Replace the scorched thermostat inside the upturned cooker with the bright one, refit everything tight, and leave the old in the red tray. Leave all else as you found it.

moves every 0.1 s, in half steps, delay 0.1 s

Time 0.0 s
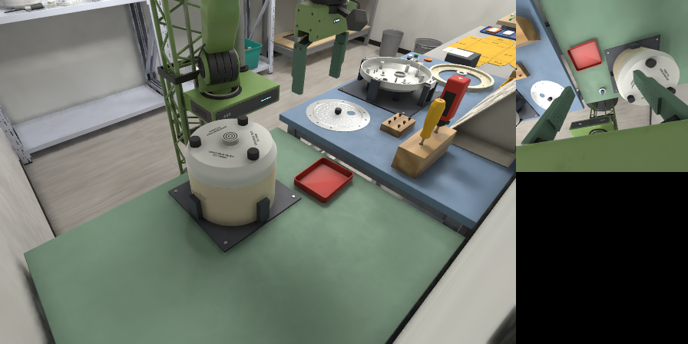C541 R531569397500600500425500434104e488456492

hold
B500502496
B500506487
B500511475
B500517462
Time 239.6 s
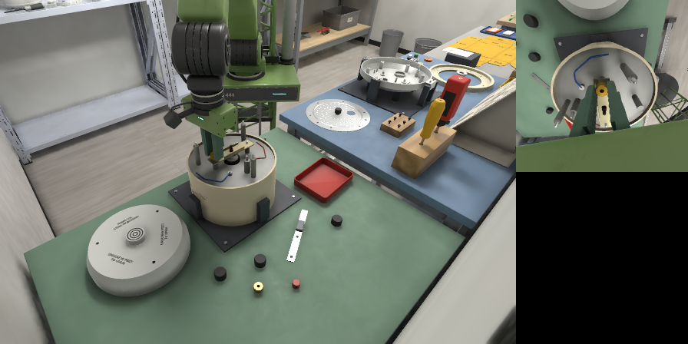C541 R476612387500600500418500557018e482470472

R500500500500418500500
R500500500500420500500
R500500500500420500500
R500500500500418500500
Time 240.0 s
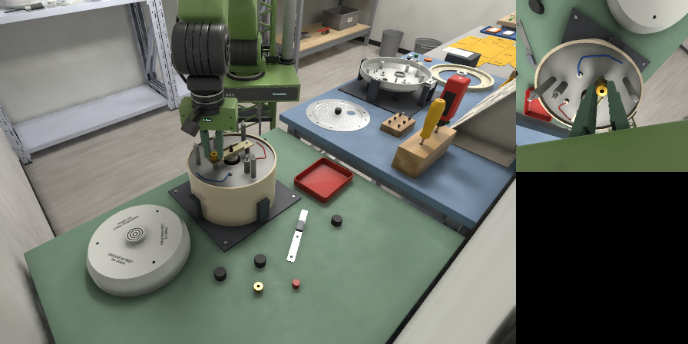C541 R476612387500600500400500499017e482470472

R500500500500418500500
R500500500500420500500
R500500500500420500500
R500500500500418500500
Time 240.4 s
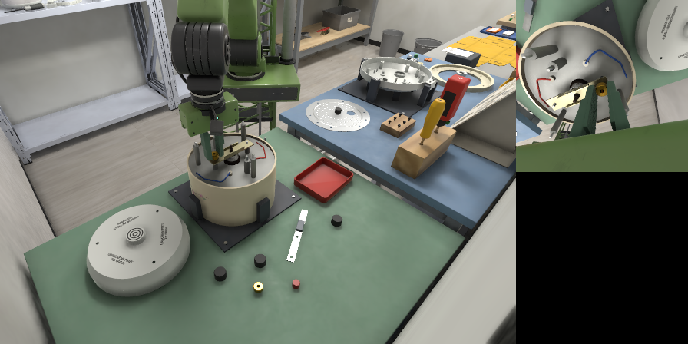C541 R476612387500600500419500441017e482470472

R500500500500418500500
R500500500500418500500
R500500500500420500500
R500500500500420500500
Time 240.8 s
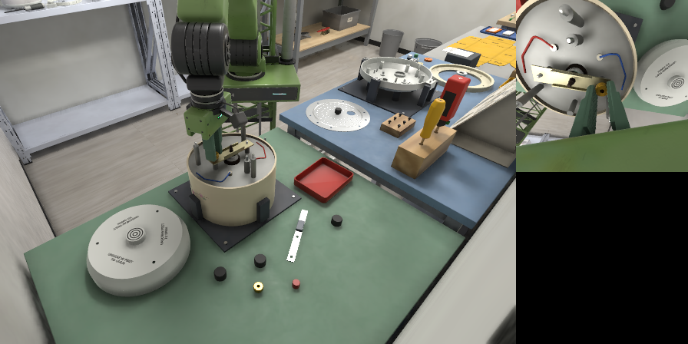C541 R476612387500600500469500405017e482470472

R500500500500418500500
R500500500500418500500
R500500500500418500500
R500500500500420500500
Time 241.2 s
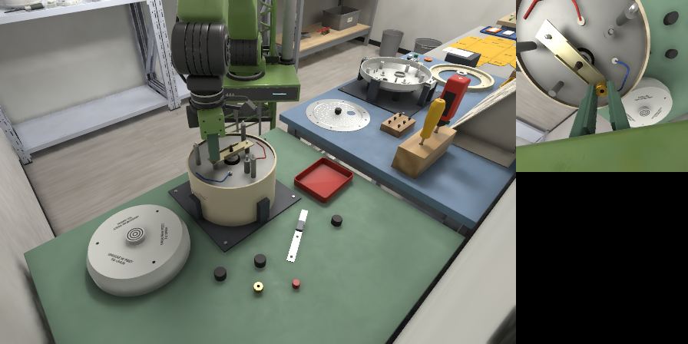C541 R476612387500600500529500404017e482470472

R500500500500420500500
R500500500500418500500
R500500500500418500500
R500500500500426500500
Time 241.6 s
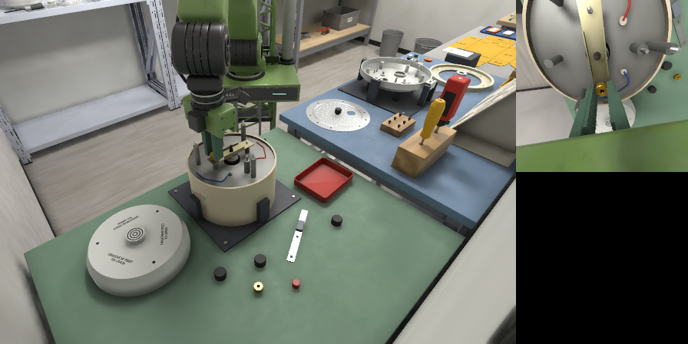C541 R476612387500600500579500439017e482470472

R500500500500456500500
hold
hold
R500500500500502500510
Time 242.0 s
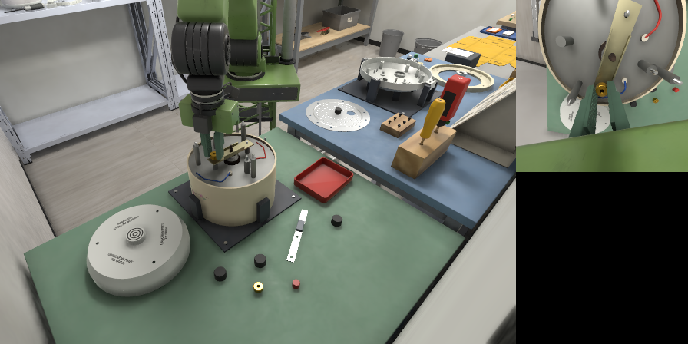C541 R476612387500600500595500470017e482470472

R500500500500512500508
R500500500500526500500
R500500500500550500500
R500502500500570500500
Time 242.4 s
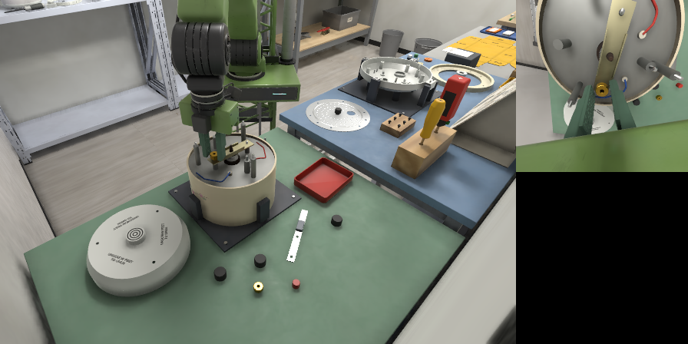C541 R476612387500600500592500461025e482470472

R500502500500578500500
R500500500500580500500
R500500500500580500500
R500500500500580500500
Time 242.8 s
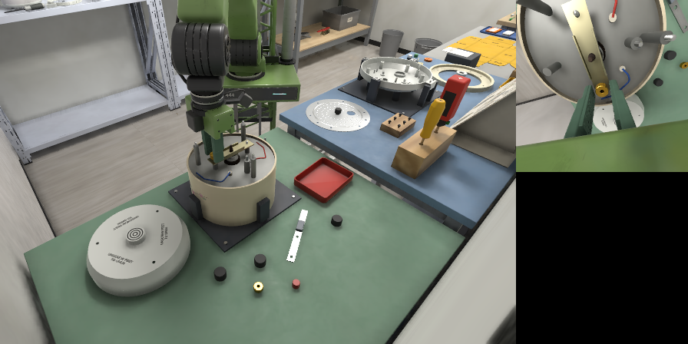C541 R476612387500600500557500418025e482470472

R500500500500580500500
R500500500500580500500
R500500500500580500500
R500500500500580500500
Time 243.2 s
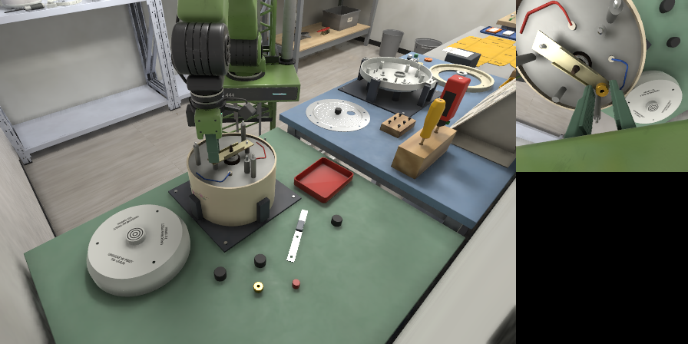C541 R476612387500600500499500400025e482470472

R500500500500580500500
R500500500500580500500
R500500500500580500500
R500500500500580500500
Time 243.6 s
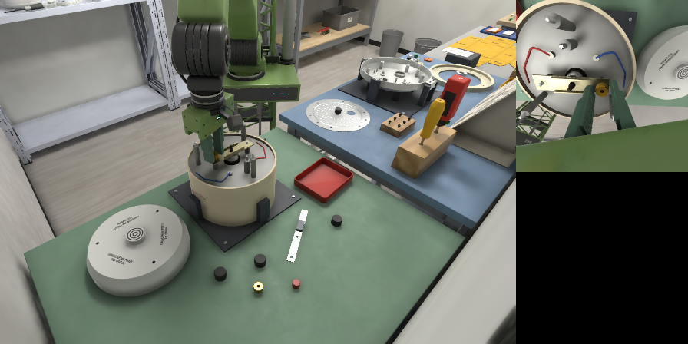C541 R476612387500600500442500419025e482470472

R500500500500580500500
R500500500500580500500
R500500500500580500500
R500500498500580500500
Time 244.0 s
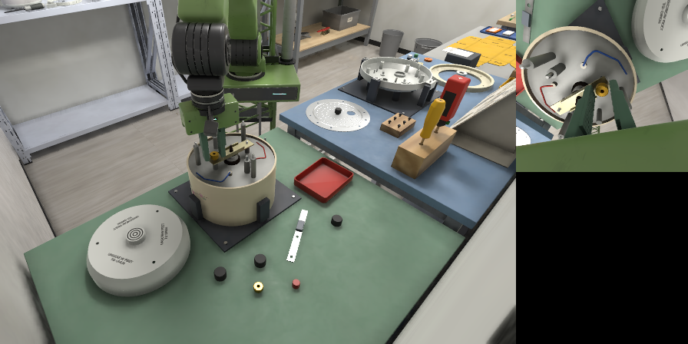C541 R476612387500600500406500467025e482470472

R500500500500580500500
R500500500500580500500
R500500500500580500500
R500500500500566500500
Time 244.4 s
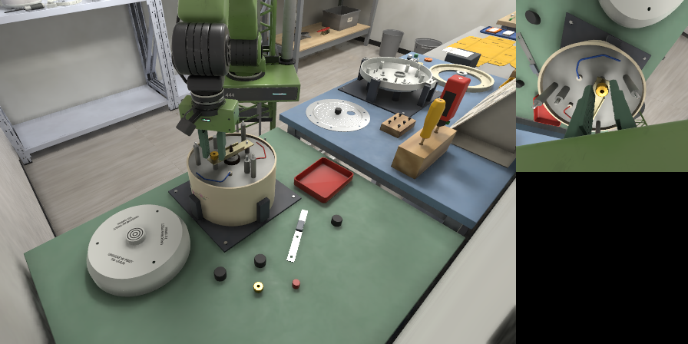C541 R476612387500600500404500527025e482470472

R500500500500534500500
hold
hold
R500500500500500500484
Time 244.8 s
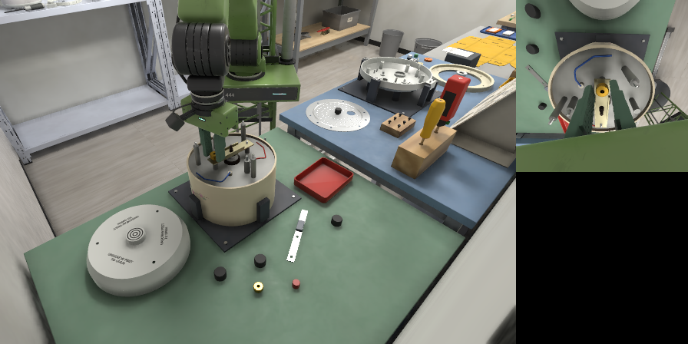C541 R476612387500600500416500554025e482470472

hold
hold
hold
R500500500500496500500
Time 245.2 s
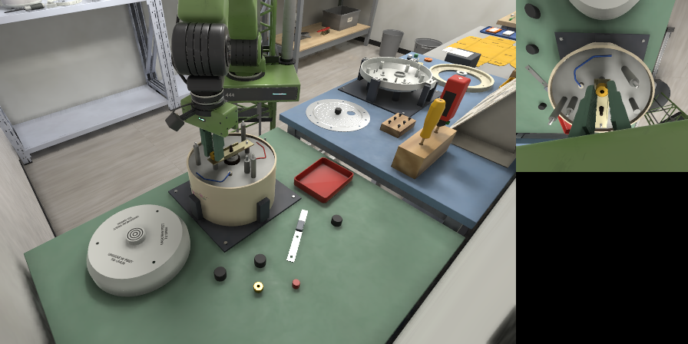C541 R476612387500600500416500554019e482470472

R500500500500468500500
R500500500500438500500
R500500500500424500500
R500500500500420500500
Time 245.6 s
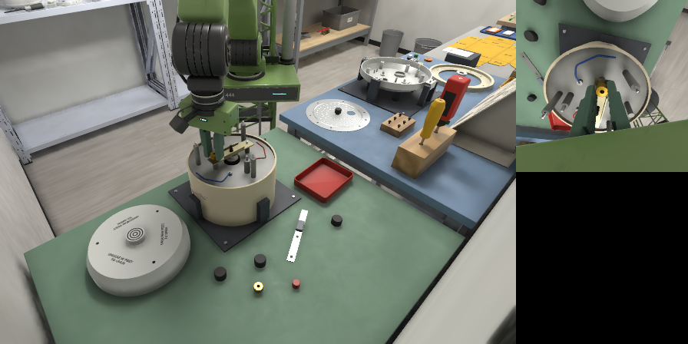C541 R476612387500600500406500533018e482470472

R500500500500420500500
R500500500500422500500
R500500500500422500500
R500500500500420500500
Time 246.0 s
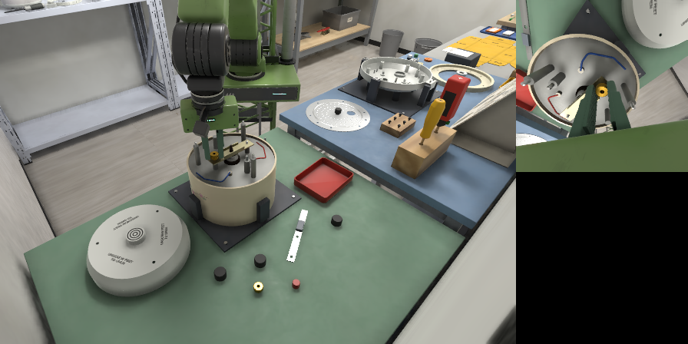C541 R476612387500600500404500474018e482470472

R500500500500420500500
R500500500500420500500
R500500500500420500500
R500500500500420500500
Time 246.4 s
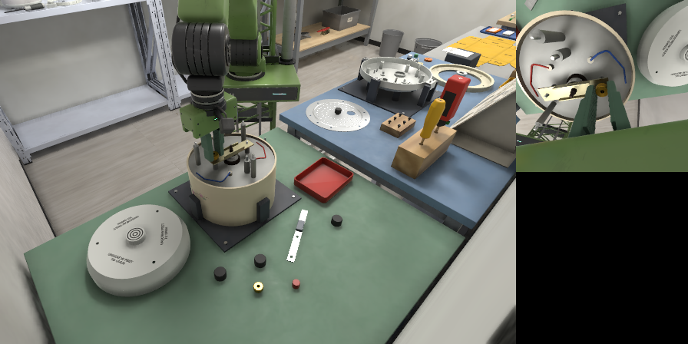C541 R476612387500600500436500423018e482470472

R500500500500422500500
R500500500500422500500
R500498500500420500500
R500498500500420500500
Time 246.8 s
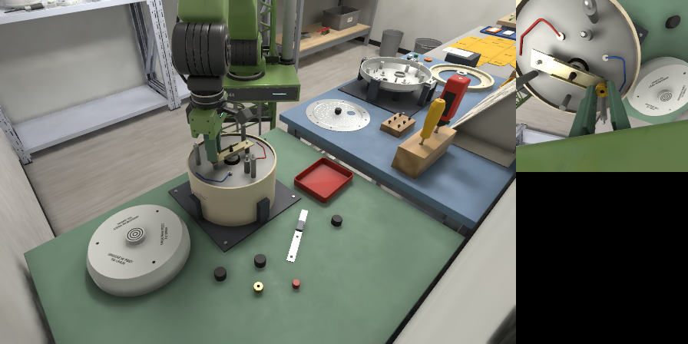C541 R476612387500600500490500400018e482470472

R500498500500420500500
R498498500500420500500
R498496500500420500500
R500496500500422500500
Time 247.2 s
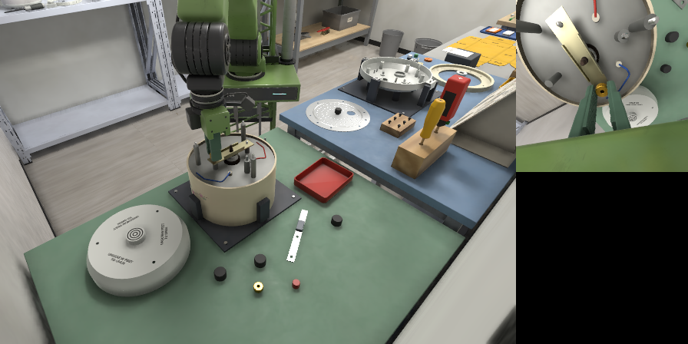C541 R476612387500600500549500413018e482470472

R500498500500422500500
R500498500500420500500
R500496500500436500500
R500498500500468500500
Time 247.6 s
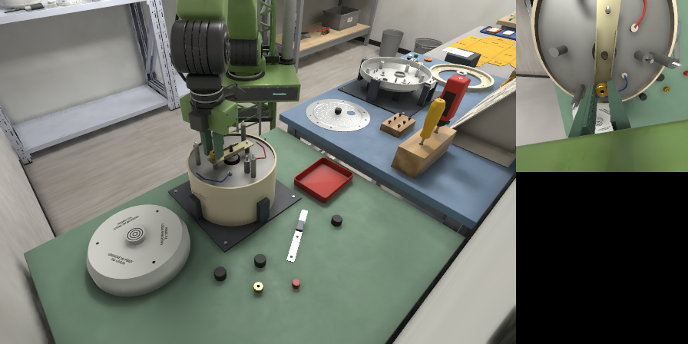C541 R476611387500600500590500456018e482470472

hold
hold
hold
R500478500
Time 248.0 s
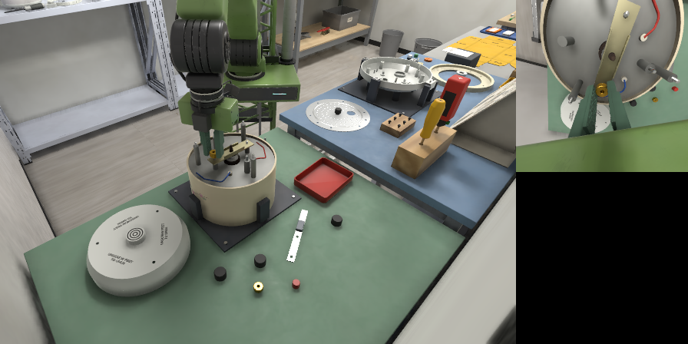C541 R476611387500600500595500469018e482470472

R506456497500504500500
R529448487500522500500
R554456475500542500500
R573476467500556500500
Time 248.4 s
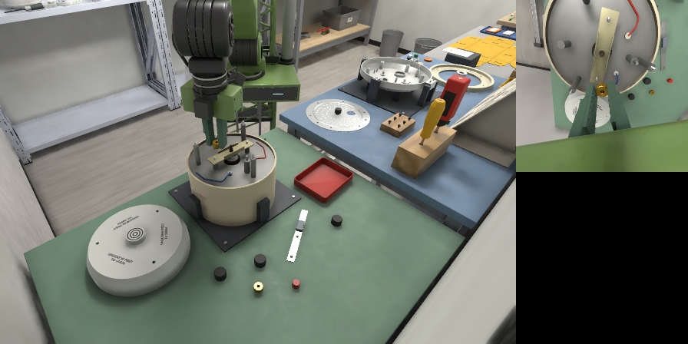C541 R480602385500600500591500458018e483467476

R581492462500562500500
R585502460500566500500
R587500460500568500500
R587498460500568500500
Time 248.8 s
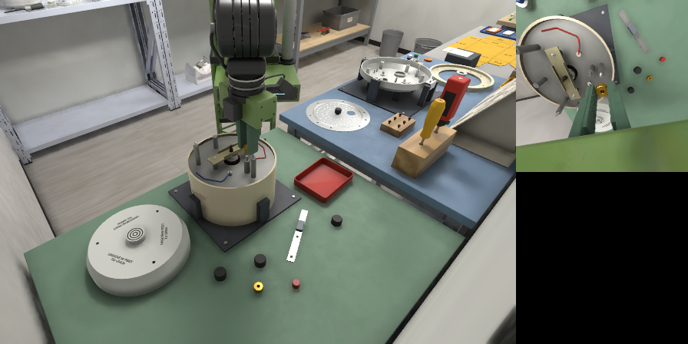C541 R498600377500600500561500421018e492470472

R587502460500570500500
R587500462500570498500
R587502462498568498500
R583506460500568500500
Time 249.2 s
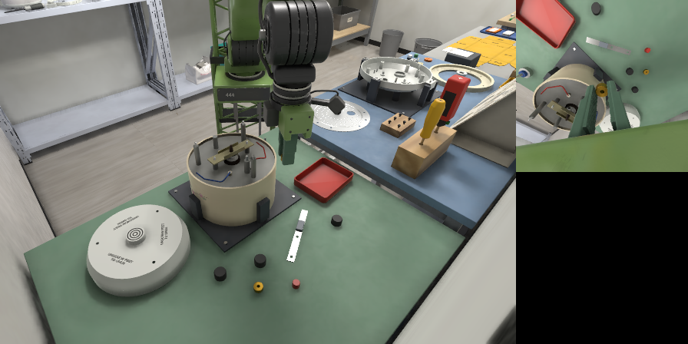C541 R517600368500600500514500401018e502475466

R579508462500570500500
R571520467500572500500
R564530472498572500500
R552546477498572500500
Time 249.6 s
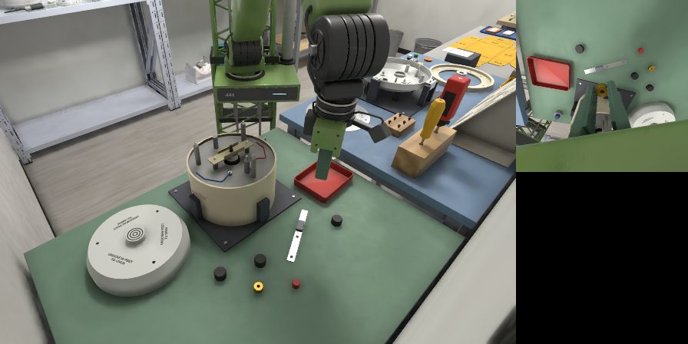C541 R534603361500600501461500408018e512482459

R540556480500574498500
R529574485500576498500
R519588492500578500500
R510600495498580500500
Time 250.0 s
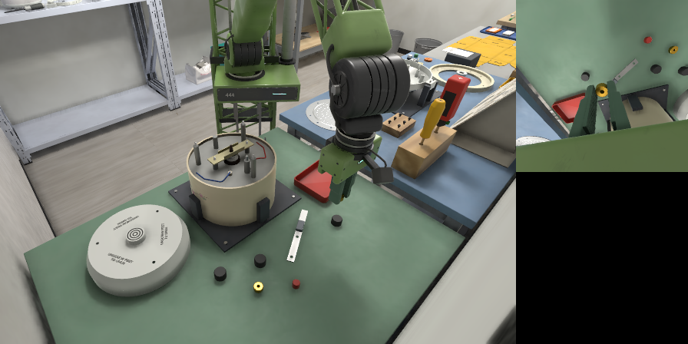C541 R542617357500600500418500443018e518490452

R502608498498582500500
R500602500500568500500
R500592500500546500500
R500572500500526500500
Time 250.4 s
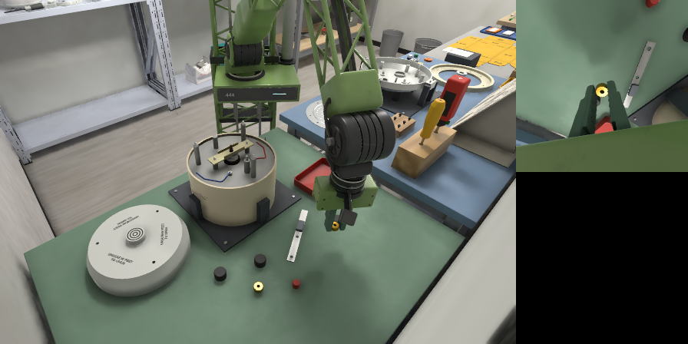C541 R543640357500600500400500494018e521500443

R500552500
R500532500
R500516500
R498506502
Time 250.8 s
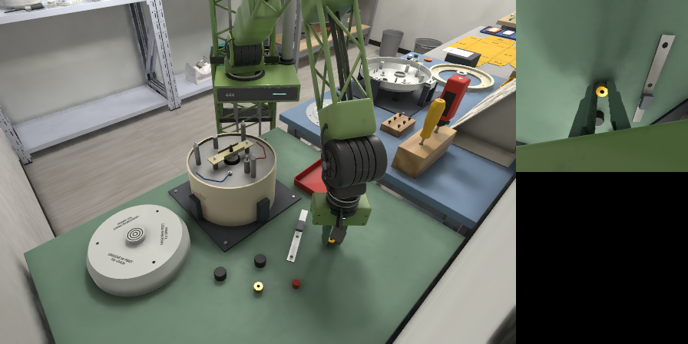C541 R543650356500600500400500501018e522507438

hold
R500500500
hold
R500500500500500500517
hold
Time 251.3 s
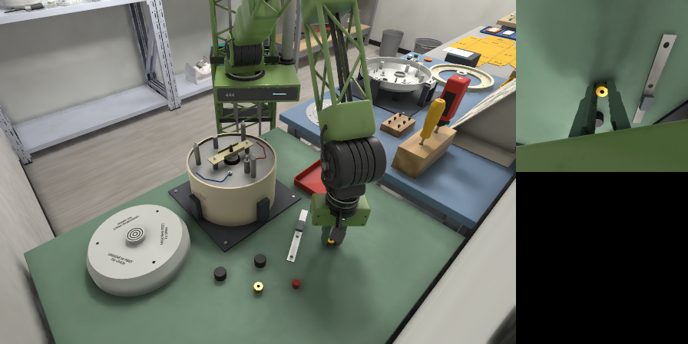C541 R543651357500600500400500501018e522507437

hold
hold
hold
hold
R500470500
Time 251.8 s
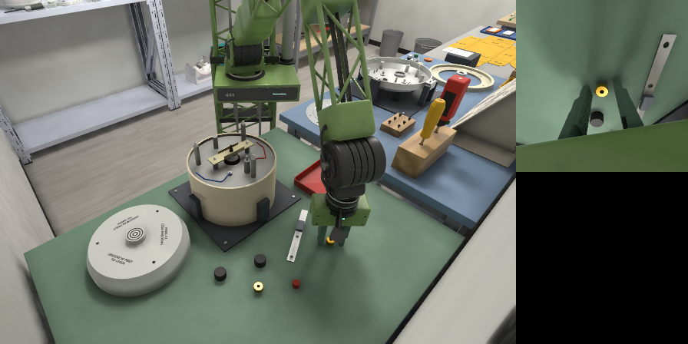C541 R543651357500600500400500501035e522507437

R500436500500502500500
R500404500500510500500
R500394500500518500500
R498384500500522500500
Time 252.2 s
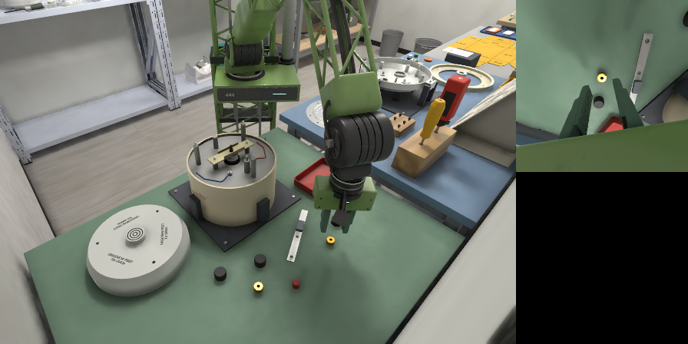C541 R543635356500600500400500506035e521501442

R494382505500526500500
R477388514500532500500
R456398528500534500500
R432424545500534500500
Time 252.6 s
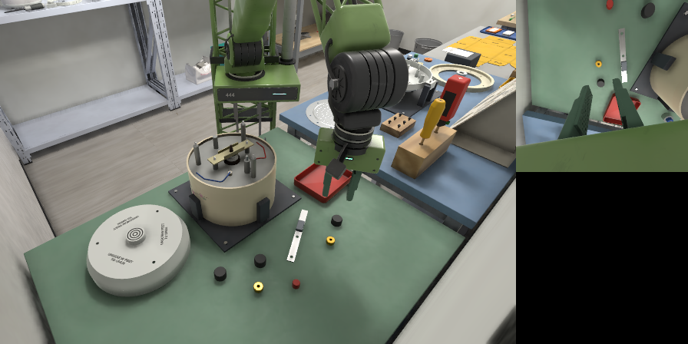C541 R539610359500600500404500528035e517488453

R417452556500534500500
R406476565502530500500
R402492568502528500500
R400500566500528500500
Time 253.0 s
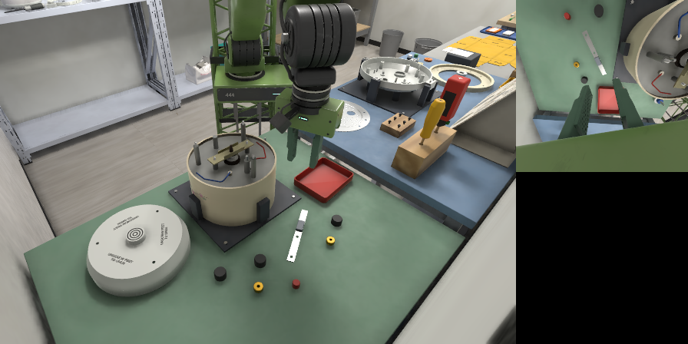C541 R520601372500600500413500550035e506476466

R400498566500526500500
R400498568500526500500
R402502566502526502500
R411512561502524502500
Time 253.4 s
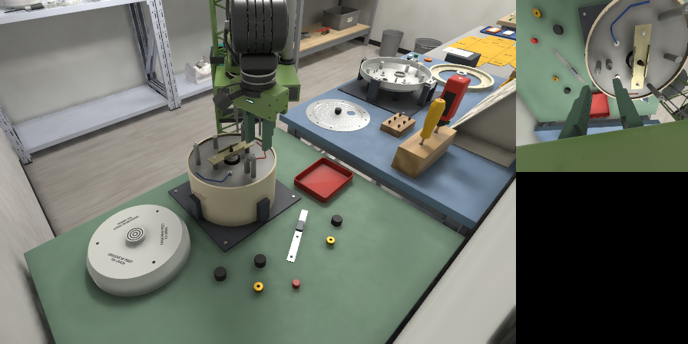C541 R498601386501600499426501567035e495467476

R426526549500520500500
R457538530
R483544510502504502500
R498544500
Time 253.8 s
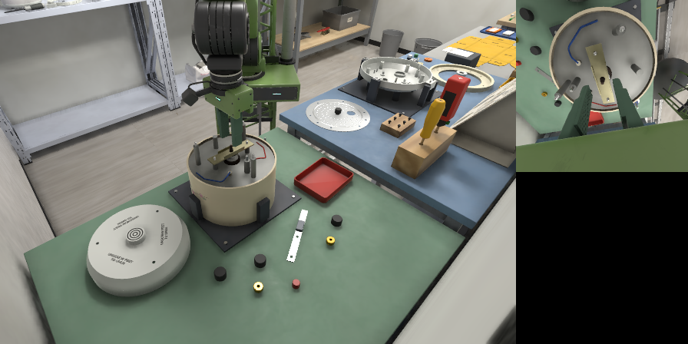C541 R485607395501600499434501575035e487464480

R500532500500500500500
R502518500
R500512500
R500506500
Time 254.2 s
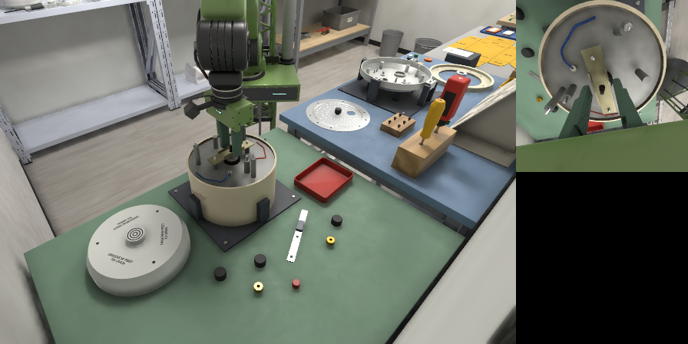C541 R485613395500600500434500575035e486467476

R500502500
hold
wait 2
R500500500500500500474
hold
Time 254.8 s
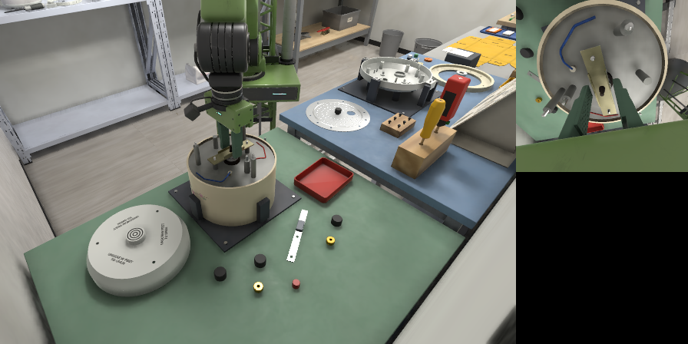C541 R485614395500600500434500575035e486467475

hold
hold
hold
hold
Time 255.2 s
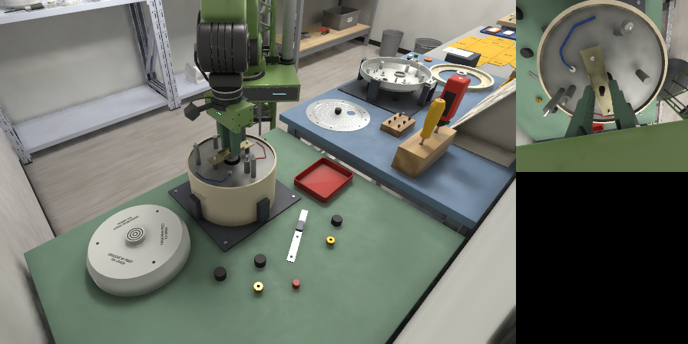C541 R485614395500600500434500575025e486467475

hold
hold
R500478500
R504454502
R518438516
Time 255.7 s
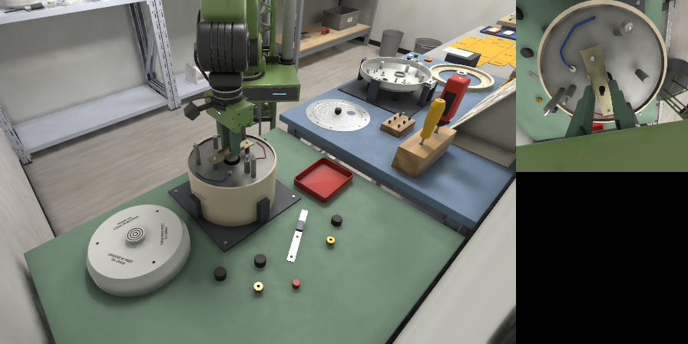C541 R485612395500600500434500575025e486467476

R535438531500498500500
R559458553
R579484569500496500500
R588500576
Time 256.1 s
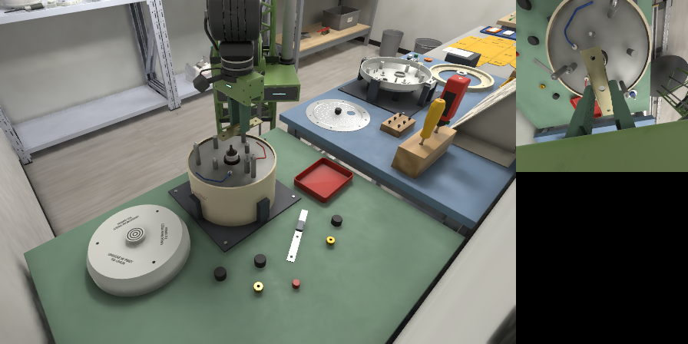C541 R493601402500600500434500575025e490460488

R588500578502496500500
R588502576
R586512576500496500500
R575540565
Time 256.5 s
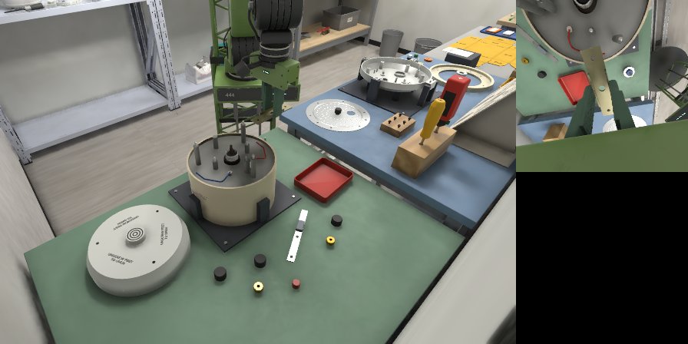C541 R512601419499600500432500573025e500455499

R559570551502498498500
R533598529
R511610513
R502616502500500500500
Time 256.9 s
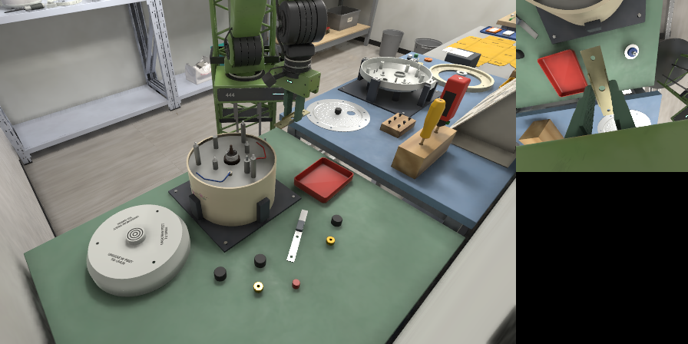C541 R525615430500600500430500572025e508457495

R502614500
R500602500
R498588500
R500564500
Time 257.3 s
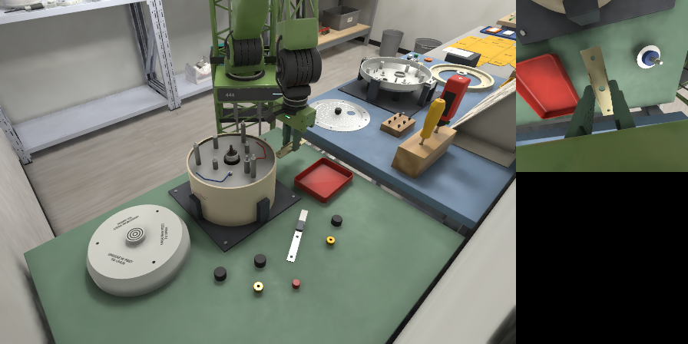C541 R525639430500600500430500572025e513470475

R500544500
R500526500
R500514500
hold
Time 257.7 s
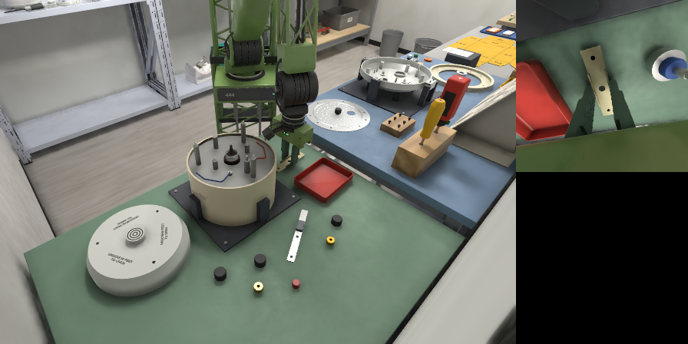C541 R525650430500600500430500572025e516477465

hold
hold
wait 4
R500500500500500500515
hold
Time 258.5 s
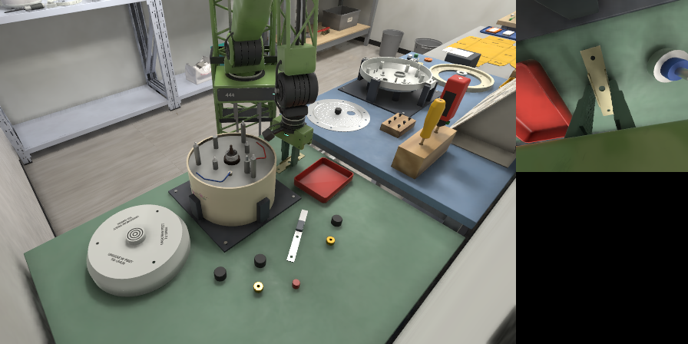C541 R525651430500600500430500572025e516478465

hold
hold
hold
hold
R500468500
